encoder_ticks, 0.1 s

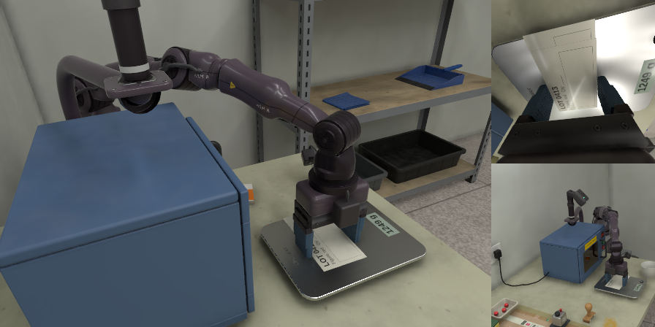R joints 52 71 -20 35 20 76 27, 308 -501 30, 0 0 -100, 100 -3 0, 75. Camera 45 -848 407, 31 82 -49, 92 -38 -5
2644,2855,1815,2446,2274,2914,2360,75

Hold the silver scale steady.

2640,2844,1815,2464,2273,2907,2358,82
